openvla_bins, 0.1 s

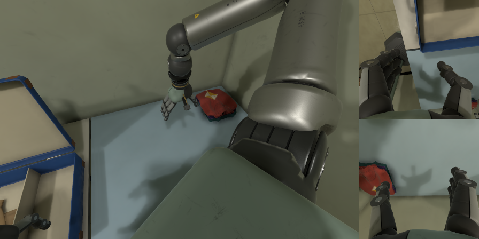R 3 -47 663, 1 53 85, -94 30 -18, 126, tips 0 -76 145, 23 74 147, 0 74 147, -23 74 147. L -347 317 371, 6 60 79, -17 -78 60, 79, tips 0 50 145, 23 -47 146, 0 -47 146, -23 -47 147. Base. Head -49 49. Camera 1430, 0 -66 -75

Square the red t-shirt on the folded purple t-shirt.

done
